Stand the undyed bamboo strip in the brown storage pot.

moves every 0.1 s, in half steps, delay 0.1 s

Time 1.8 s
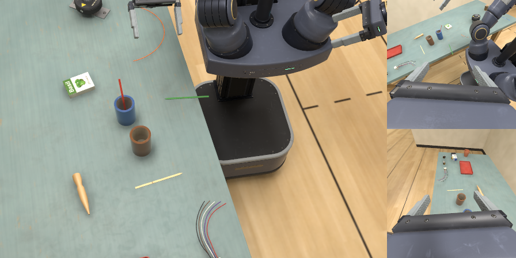C560 R488736459516551416405485473110e522706573 L606730462420559507523520595110e659689536

hold
R502502496502498502500
R503504490504496504500
R506510476507490511500
R511518465510484517500
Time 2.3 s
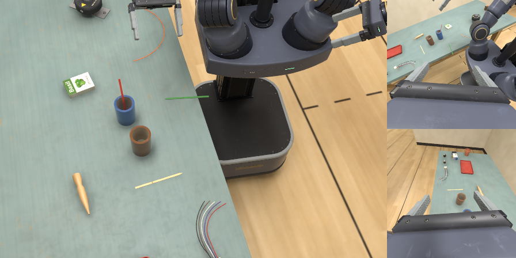C560 R489737457517553417406483471110e521705572 L606730462420559507523520595110e659689535

R514524453514478521500
R515528449514478523500
R517532447516476526500
R517534445516476526500
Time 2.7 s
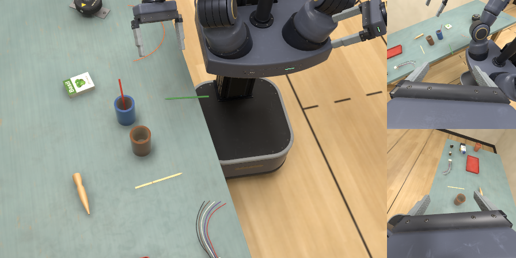C560 R492742447519564425415472454110e515699563 L606730462420559507523520595110e659689535

R517536445516476526500
R517536447514478525500
R517538447514478525500
R515538447516478524489
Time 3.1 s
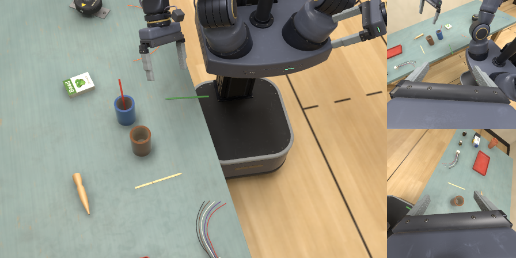C560 R495750435518575437431464437110e510693547 L606730462420559507523520595110e659689536

R517542447516476524500
R515542449516476524476
R515544449516476526500
R515544451514478525482
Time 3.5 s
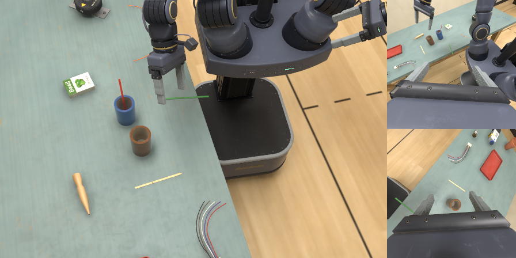C560 R499759424514585450450462422086e506689530 L606730462420559507523520595110e659689536

R514544453514478525500
R512546455514476525484
R510548455516476526500
R508548459516478524488
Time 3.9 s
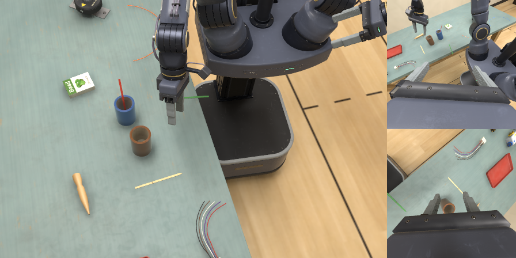C560 R502770413505592461472464411056e503689512 L606730462420559507523520595110e659689536

R508548461516478524500
R508550463514476525492
R505548466514476525500
R503550470516478526500
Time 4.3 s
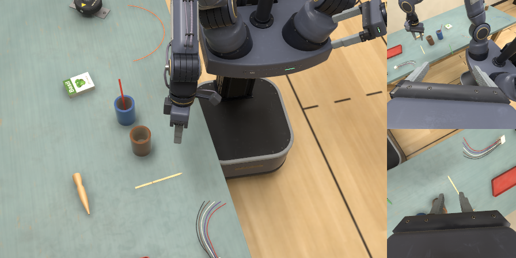C560 R503780405494596471494471404037e504692495 L606730462420559507523520595110e659689536

R501552470516478526500
R498550474514476523500
R498550478514476523500
R496550482516478526500
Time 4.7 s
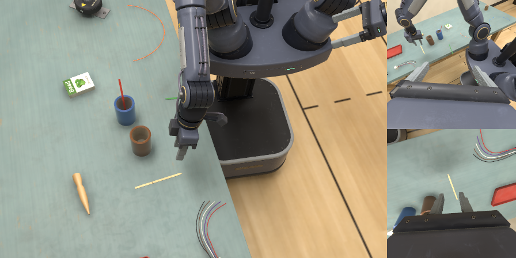C560 R503791398480596480515483403037e507697480 L606730462420559507523520595110e659689536

R495552486516478526500
R493548489514478523500
R493540493508484517500
R492534497505490509500
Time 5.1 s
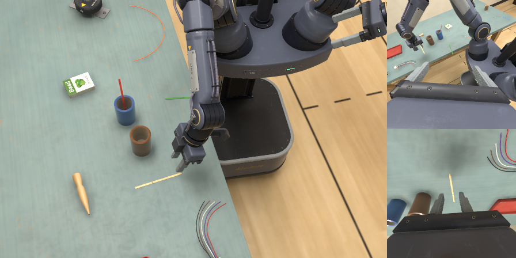C560 R502802395466593486533498405037e512703468 L606730462420559507523520595110e659689536

R494522499
R498510502500500502500
hold
hold
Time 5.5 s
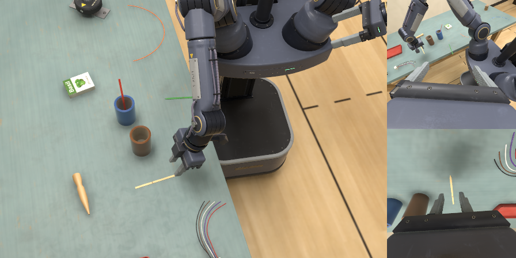C560 R501807394464592487535500406037e513706465 L606730462420559508523520595110e659689536

hold
hold
hold
R500496504
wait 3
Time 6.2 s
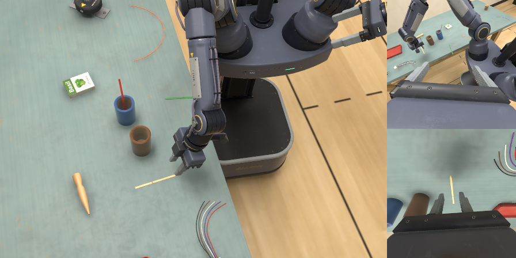C560 R501806395464592487535500406037e513706465 L606730462420559508523520595110e659689536

R498510500
R496522500
R494540497
R492550497500498498500
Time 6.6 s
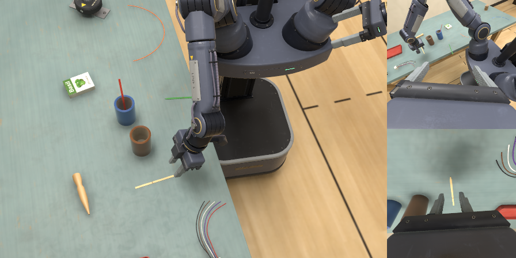C560 R501809394464592487535500406037e513707464 L606730462420559508523520595110e659689536

R492546499
R492532499
R496522500
R498514500
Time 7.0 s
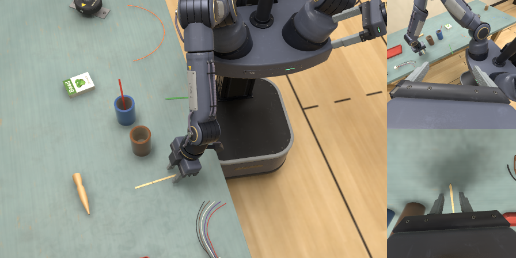C560 R499819393465593487535500406037e513711459 L606730462420559507523520595110e659689536

hold
R500500502
hold
R500500502500500500463
hold
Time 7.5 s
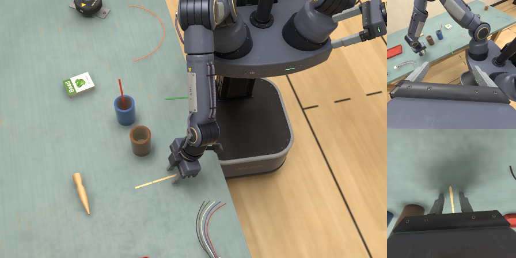C560 R499820393465593487535500406037e513712458 L606730462420559508523520595110e659689536

hold
hold
hold
hold
